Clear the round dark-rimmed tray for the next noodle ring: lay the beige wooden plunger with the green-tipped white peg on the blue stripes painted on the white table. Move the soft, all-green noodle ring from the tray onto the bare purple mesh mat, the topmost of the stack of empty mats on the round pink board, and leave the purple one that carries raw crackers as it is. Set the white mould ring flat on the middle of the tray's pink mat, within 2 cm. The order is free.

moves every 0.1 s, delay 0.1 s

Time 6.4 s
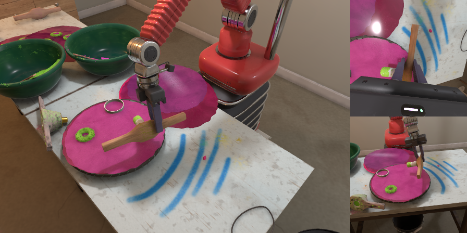C545 R490669400511597480548477415026

R546498471499490500500
R547498471500490500500
R547499471500490500500
R547500471500490499500
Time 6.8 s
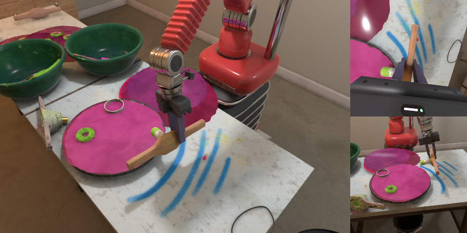C545 R509669388514597481559477423026

R546502471499491499500
R544508473499492500500
R541516475499493500500
R533528480
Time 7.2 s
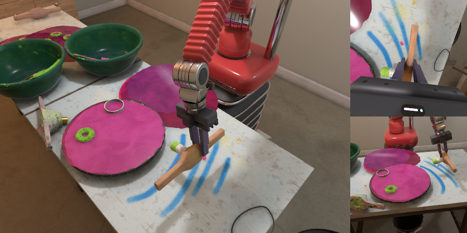C545 R527671376516597483569477431026

R523534485
R512535492
R505531497
R501523500
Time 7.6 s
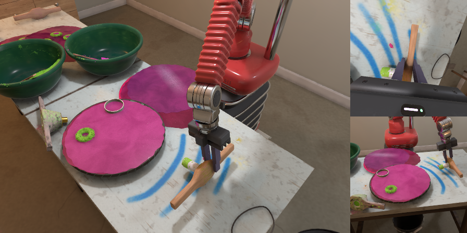C545 R535685371517597484570476433026

R500516500500500500528
R500507501
hold
hold
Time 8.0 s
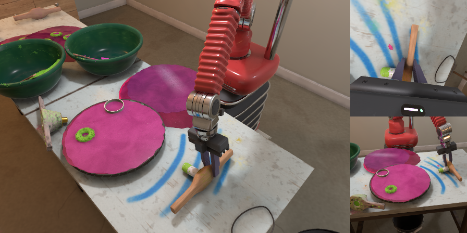C545 R536691371517597484570476433026

hold
R500499500
hold
hold
